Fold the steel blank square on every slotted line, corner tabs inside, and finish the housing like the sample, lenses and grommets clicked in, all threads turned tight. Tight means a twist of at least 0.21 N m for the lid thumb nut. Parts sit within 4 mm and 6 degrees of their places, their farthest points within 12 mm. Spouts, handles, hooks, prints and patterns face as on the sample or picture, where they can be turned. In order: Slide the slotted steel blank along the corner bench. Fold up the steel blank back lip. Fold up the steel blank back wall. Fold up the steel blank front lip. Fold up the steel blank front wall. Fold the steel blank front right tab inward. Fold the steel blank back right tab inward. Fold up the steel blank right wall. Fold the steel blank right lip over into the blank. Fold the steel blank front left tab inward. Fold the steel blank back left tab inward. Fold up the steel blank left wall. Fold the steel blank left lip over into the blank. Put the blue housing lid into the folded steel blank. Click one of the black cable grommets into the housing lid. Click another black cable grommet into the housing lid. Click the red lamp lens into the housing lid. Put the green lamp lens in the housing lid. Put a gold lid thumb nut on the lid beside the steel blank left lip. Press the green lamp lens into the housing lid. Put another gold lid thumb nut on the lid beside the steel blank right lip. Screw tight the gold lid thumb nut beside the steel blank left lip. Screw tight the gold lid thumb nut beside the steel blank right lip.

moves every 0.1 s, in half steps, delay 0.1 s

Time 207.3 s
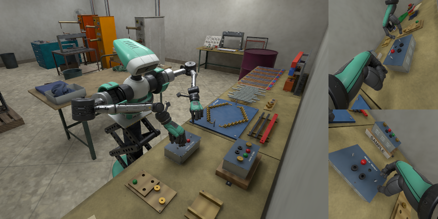C529 R512653436497600502591503459029t515525625i524569626m507569626r490540566l478539560e411593422 L543655487500594466500534594000t521457580i518455623m506456575r490460566l478461560e552604609

R432500440500540503500e440518506 L476492431494502499500
R433498439501538502500e441524507 L471492409493502501500
R433500439501538502500e442528509 L467492398493500501500
R432498440498538501500e445538509 L464488395492500499500
R431500443498538501500 L468500412492500499500
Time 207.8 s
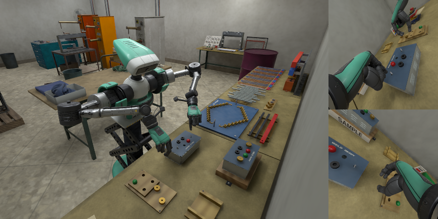C529 R494653421498600503571504430029t515525625i524569626m507569626r490540566l478539560e394599424 L535653466499592462501538592000t521457580i518455623m506456575r490460566l478461560e558601590

R433500441498538501500 L480516441
R433500441498538501500 L490524469494500499500
R433498441498538501500 L498514488
R433498441501538502500
R432500440501538502500
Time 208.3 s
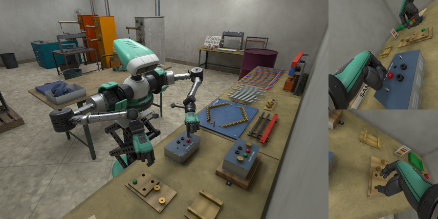C529 R476653405499600503543503410029t515525625i524569626m507569626r490540566l478539560e381610428 L532656454499591458501542591000t521457580i518455623m506456575r490460566l478461560e560606576

R438516445498536501500
R447542453498530501500
R464560470498520501500
R484566487
R496550498
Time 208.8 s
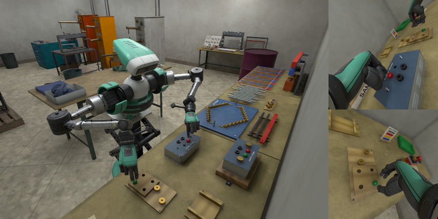C529 R463662394499600504518504402029t515525625i524569626m507569626r490540566l478539560e374616432 L531656454499590457501543590000t521457580i518455623m506456575r490460566l478461560e560607576

R500524500500500500500
hold
R501498502
hold
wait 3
R500514500 L498510501
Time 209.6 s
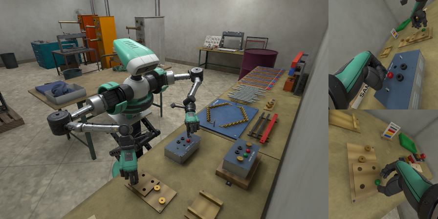C529 R463667394499600503518504402029t515525625i524569626m507569626r490540566l478539560e374617432 L532656454499590457501543590000t521457580i518455623m506456575r490460566l478461560e560607576

R500528497 L498520501
R500534497 L500522500
R502530499t500504500i500497500m500497500 L502516499
R500518500t500506500i500494500m500494500 L500514500
L500520500
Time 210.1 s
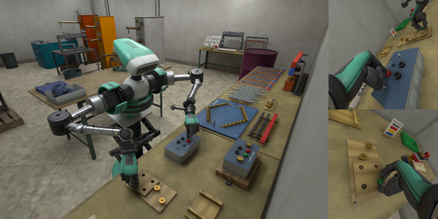C529 R463673393499600503518503402027t515526625i524568625m507568625r490540566l478539560e375617432 L531659454499590457502543590000t521457580i518456623m506456575r490460566l478461560e560609576

Rt500500499i500494500m500494500 L500526500i499499501
Rt500499500i500493500 L502530499i499498501
Rt500505499i499496499m500499499l500500499 Li499496501
Rt501509498i499496498m500499498r500500497l501500497 L503524497506498501500
R500512500t500508498 L502502496e499484493
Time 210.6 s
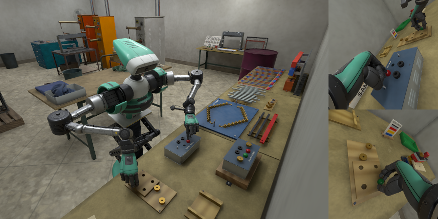C529 R463673393500600502518502402020t515528625i524564626m507561626r490540566l478539560e375617432 L531660455500590456502544590000t521456580i517452624m506456575r490460566l478461560e560611576

Rt500506499m499496499r500500497l501500497 L504478499i499496501e497466500
Rr500500497l500500498 L510460515503500500500i499495501e495456522
Rl500500498 L513458541503500500500i500502500
Rm500498500r500501498l500501498 L525478570506500501500i500502500
R498508501 L532496591508500501500i501504499
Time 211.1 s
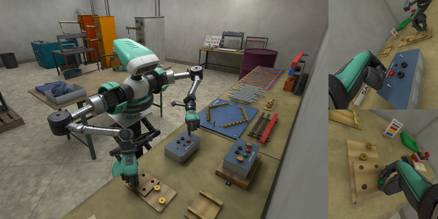C529 R463673393500600503518503402017t515530624i523562625m506560625r490540561l479539555e375617432 L533654459500591458501542591000t521456580i516448626m506456575r490460566l478461560e560604581

R498498501 L536506600508500501500
R498486501e498500501 L535510596508500501500e470492598
R500470500 L528508581507500499500
R500454500m500496498r500501499 L520504561506500501500i499498501
R503432503 L511502535i499498501
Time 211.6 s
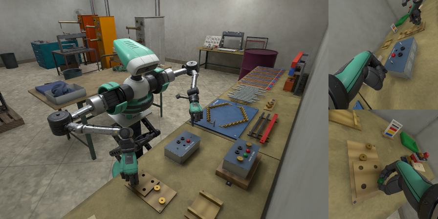C529 R463670394499600503518504402016t515531624i523562625m506562626r490541560l479540554e374617432 L542654483500593464501536593000t521456580i518454624m506456575r490460566l478461560e554601605

R512420511 L505502512
R537434529
R562460550
R578482565t499506498
R582494570
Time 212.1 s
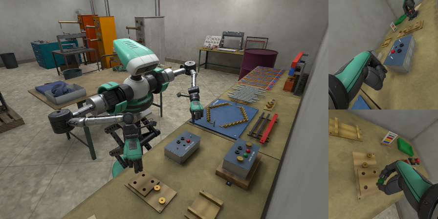C529 R470654399499600503518503402016t515531624i523562625m506561625r490542559l479540554e381611428 L543655487499594466501534594000t521456580i517453624m506456575r490460566l478461560e552603609

R582500570e586452472
R580500568e593448480
R580500568500498500500
R580500568
R582498570
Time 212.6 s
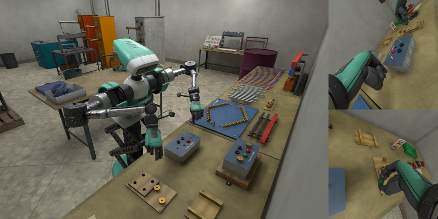C529 R492654417499600503519503402016t515531624i523562625m506562625r490542559l479540554e404599421 L543655487500594466501534594000t521456580i517453624m506456575r490460566l478461560e552603609

R582500570e606470508
R580500568e601474515
R580498568e603480524
R580500568e601484530
R577502564
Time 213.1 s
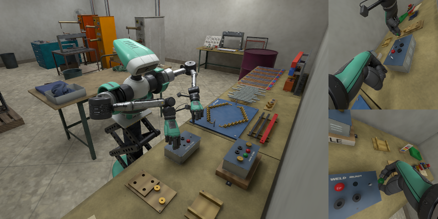C529 R514654435499600503519503402016t515531624i523562625m506562625r490542559l479540554e432592424 L543655487500594466501534594000t521456580i517453624m506456575r490460566l478461560e552603609

R554516546
R530530527
R511524509
hold
hold
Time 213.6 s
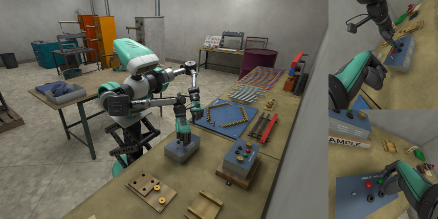C529 R526658445499600503519504402016t515531624i523562625m506562625r490542559l479540554e448593429 L543655487499594466501534594000t521456580i517453624m506456575r490460566l478461560e552602609

hold
R500500500500498500500
hold
hold
hold
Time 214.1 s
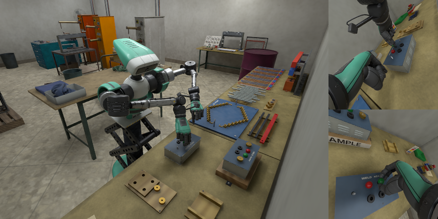C529 R526658445499600503520504402016t515531624i523562625m506562625r490542559l479540554e447593429 L543655487499594466501534594000t521456580i517453624m506456575r490460566l478461560e552602609

R498500501
R498504501
R498508501
R498512501
R498512501
R500512500
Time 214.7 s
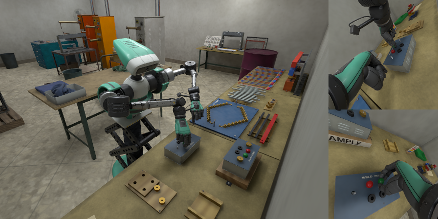C529 R526660445499600503520504402016t515531624i523562625m506562625r490542559l479540554e448593429 L543655487499594466501534594000t521456580i517453624m506456575r490460566l478461560e552602609

hold
R500502500m500495498
hold
Rt500505499i500500501m500497498
Rm500497499
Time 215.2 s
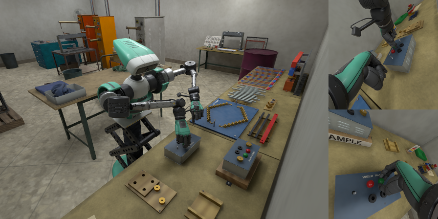C529 R526661445499600503520503402016t514531624i523562625m506561625r490542559l479540554e448594429 L543655487499594466501534594000t521456580i517453624m506456575r490460566l478461560e552602609

Rt500504499r500500501
Rl500500501
Ri500500499
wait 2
Rt500503499i500499500m500498499
Rt500501500m500499500
Rt500499500i500501500m500501500
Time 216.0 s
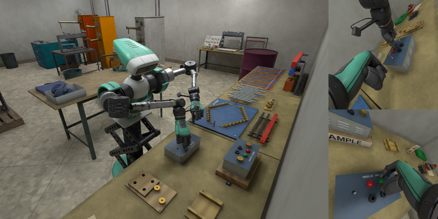C529 R526661445499600503520503402017t515530624i523562625m506562625r490542560l478540555e448594429 L543655487499594466501534594000t521456580i517453624m506456575r490460566l478461560e552602609

Rt500499500i500502500
Rt500498500i500503500m500502500
Rt500498500i500503500m500503500
Rt500496500i500505500m500504500
Rt500498500
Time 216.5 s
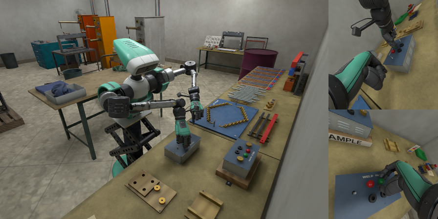C529 R526661445499600503520504402022t514528624i523564625m506564625r490542560l478540555e448594429 L543655487499594466501534594000t521456580i517453624m506456575r490460566l478461560e552602609

Ri500504501
hold
R499496498
R499474498
R496452495500496500500t500498500i500502500m500503500r500500501l500500501
